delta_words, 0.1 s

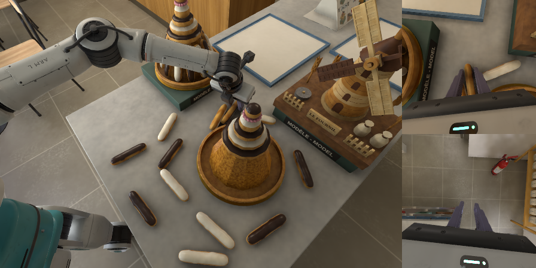R 9 293 -359, 14 97 -21, -84 0 -55, 32. L 102 588 497, 20 93 32, 83 2 -56, 31. Base. Camera 608, -4 84 53, 100 5 0

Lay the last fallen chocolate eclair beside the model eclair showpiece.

L right 0 tipaway 0 close 4 B500500500
